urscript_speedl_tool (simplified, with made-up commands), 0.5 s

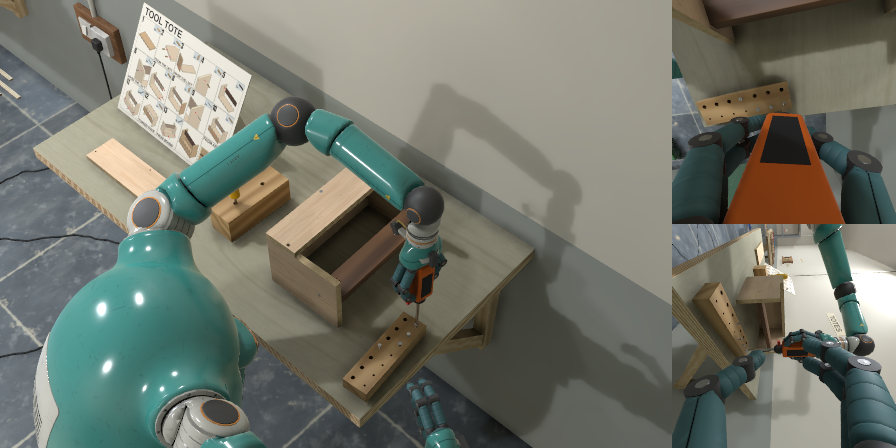R 107 1450 835, -32 -2 95, -1 -100 -2, 41, tips 0 -30 145, 12 28 147, -12 28 147. L 123 1435 1076, 0 100 -2, 81 2 58, 35, tips 0 26 145, 12 -26 146, -12 -26 146. Base. Camera 1605, -2 76 65, 100 3 0

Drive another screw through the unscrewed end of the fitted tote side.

right: speedl(in_tool([0.000, 0.000, 0.000, 0.00, 0.00, 0.00]), a=5)
right: rq_move(172)
right: set_thumb([0.000, 0.000, 0.000])
right: set_index([0.000, 0.000, 0.000])
right: set_middle([0.000, 0.000, 0.000])
left: speedl(in_tool([0.011, -0.009, -0.078, 0.00, 0.00, 0.07]), a=5)
left: rq_move(215)
left: set_thumb([0.000, 0.000, 0.000])
left: set_index([0.000, 0.000, 0.000])
left: set_middle([0.000, 0.000, 0.000])
set_base([0.000, 0.000, 0.000])
